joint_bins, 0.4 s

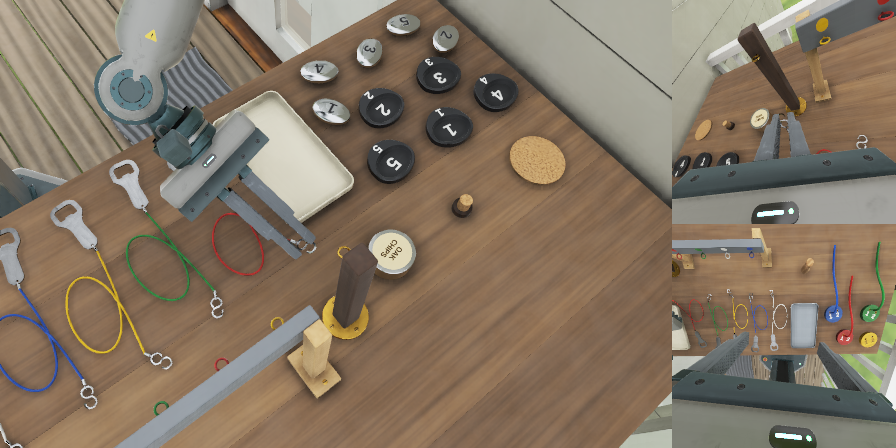R joints 115 6 -85 88 -65 98 -95, 517 73 1218, 0 0 -100, 0 -100 0, 128. L joints -46 105 16 132 17 -68 90, 556 545 961, 69 41 -59, 27 -91 -31, 14. Torso joints 713. Camera 805 421 1594, -35 25 -90, 48 87 6

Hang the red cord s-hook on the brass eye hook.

128 128 128 128 128 128 128 255 111 135 125 134 70 91 130 0 128
